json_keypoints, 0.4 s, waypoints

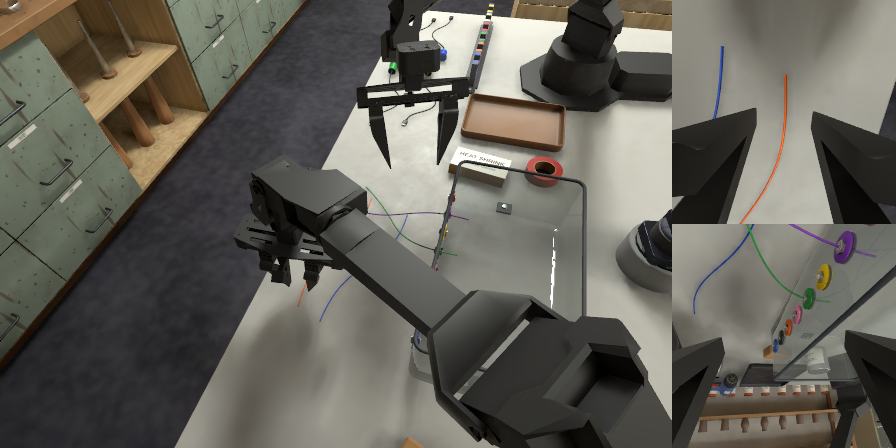R 372 -26 151, -16 65 -75, -98 -21 3, 66. L 516 137 41, 2 6 -100, 100 -8 1, 30. Camera 361 410 561, 19 -58 -79, -98 -21 -8
{"right": {"points": [391.0, -103.3, 240.8, 413.5, -16.6, 150.1, 329.5, -34.8, 152.7]}, "left": {"points": [514.4, 129.7, 161.1, 541.3, 134.6, 41.6, 491.4, 138.6, 41.0]}}

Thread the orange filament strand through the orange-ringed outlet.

{"right": {"points": [390.9, -103.5, 240.8, 413.3, -16.9, 150.0, 329.2, -35.0, 152.7]}, "left": {"points": [515.2, 129.6, 160.5, 540.6, 136.3, 40.8, 490.8, 139.9, 40.9]}}
